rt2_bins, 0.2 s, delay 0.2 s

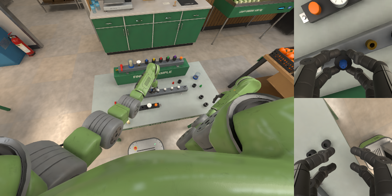R 294 -575 971, 0 0 -100, -89 46 0, 29, tips 18 -23 147, 18 22 146, -18 22 147, -18 -22 147. L 551 -135 902, 0 0 -100, 40 92 0, 11, tips 19 14 145, 18 -13 145, -18 -12 145, -18 13 145. Base. Head -10 62. Camera 96 -15 1638, 46 -8 -88, -18 -98 0

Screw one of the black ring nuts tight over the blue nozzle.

0 128 128 128 128 128 128 196 128 128 128 128 128 128 128 128 128 128 128 128 128 128 128 126 128 40 255 128 128 128 128 128 128 128 128 128 128 128 128 128 128 128 128 128
